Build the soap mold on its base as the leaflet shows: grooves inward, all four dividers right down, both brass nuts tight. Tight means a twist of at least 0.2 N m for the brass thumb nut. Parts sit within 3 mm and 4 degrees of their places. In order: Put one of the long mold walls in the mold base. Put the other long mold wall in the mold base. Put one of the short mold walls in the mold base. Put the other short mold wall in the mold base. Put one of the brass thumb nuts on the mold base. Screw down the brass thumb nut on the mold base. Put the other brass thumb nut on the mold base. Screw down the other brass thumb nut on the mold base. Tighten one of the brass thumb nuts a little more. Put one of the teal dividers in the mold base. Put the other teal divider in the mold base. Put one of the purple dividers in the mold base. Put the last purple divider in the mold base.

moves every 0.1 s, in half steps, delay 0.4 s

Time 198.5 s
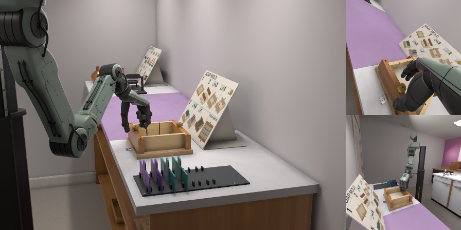C513 R461610681501600500565500576063t520517649i531599650m508600650r486548580e417596587

R502500498500474502500t500502500i500503500m500495500
R500500498500482500500t500498500i500499500m500499500
R500500500500490500500t500503499i500495499m500498499r500501499
R500500500500494502500t500507499i500492499m500497499r500500497
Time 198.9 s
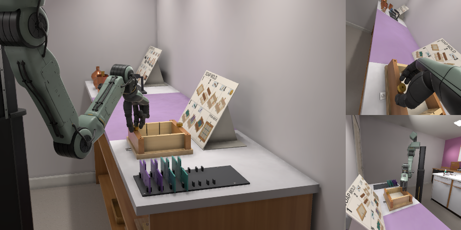C513 R461610681501600500537500593042t520526649i531586650m508587650r486548580e421596585

Rt501510498i499494499m500495498r500500496
R500500500500500500500i499496500m500496499
Rt500497501i500502501m500502501r500500503
Rt499494502
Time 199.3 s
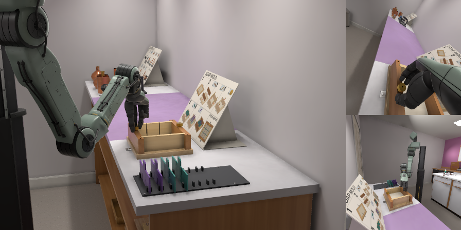C513 R461610681501600500522500598036t520528648i531583649m508583650r486548579e423596586

hold
hold
hold
R500498500t500503500i500498500m500498500
